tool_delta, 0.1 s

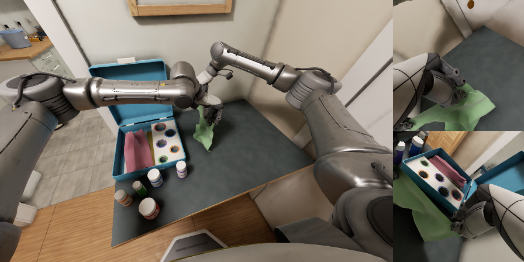R 8 383 584, -4 99 11, -94 0 -34, 0, tips 17 42 134, 25 54 136, 6 51 135, -11 51 132. L 66 383 418, 0 100 0, -94 0 -34, 0, tips 18 -45 133, 30 -54 135, 7 -55 135, -11 -52 132. Base. Head -12 46. Camera 556, 0 72 69, 100 0 0

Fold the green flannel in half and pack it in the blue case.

R501481512500501500500t501515495i497488496m500494497r500501500 L500481512500500500500t503472486i490516492m499509495r500501500 B500500500
